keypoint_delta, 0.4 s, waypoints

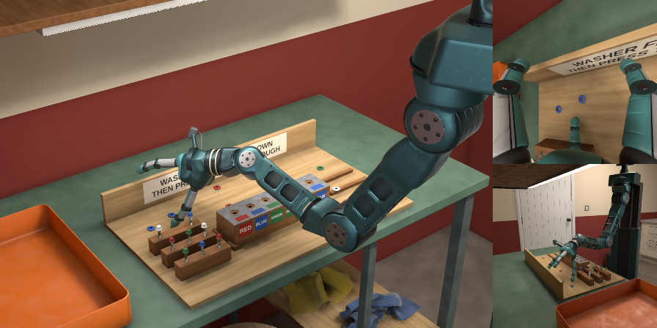R -190 911 1497, -60 71 37, 76 65 0, 148, tips 0 -84 153, 73 42 153, -73 42 153. Base. Camera 987, -1 49 87, 100 1 0

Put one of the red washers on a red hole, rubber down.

R535501525500500500501499501m499501500 B500500500
